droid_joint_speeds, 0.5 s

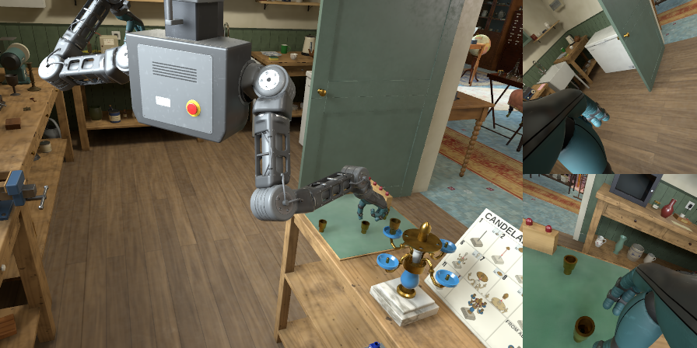R joints -35 13 34 117 12 -57 44, 297 -551 100, 15 9 -98, 52 -85 0, 43, tips 15 18 125, 24 76 125, 6 76 125, -10 40 66. L joints -35 69 84 124 90 -102 13, 325 501 572, 0 0 -100, -100 0 0, 96, tips 15 12 123, 21 -106 124, 4 -106 125, -13 -107 122. Torso joints 565. Base. Camera -964 -666 861, 81 36 -46, 43 -90 6

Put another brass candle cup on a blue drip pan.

[0.17, -0.04, -0.13, -0.26, -0.16, 0.15, 0.02, 0.56, 0.000, 0.000, 0.000, 0.000, 0.000, 0.000, 0.000, 0.000, 0.000, 0.000, 0.000, 0.000, 0.00, 0.00, 0.00, 0.00, 0.00, 0.00, 0.00, 0.00, 0.000, 0.000, 0.000, 0.000, 0.000, 0.000, 0.000, 0.000, 0.000, 0.000, 0.000, 0.000, 0.000, 0.000, 0.000, 0.000]
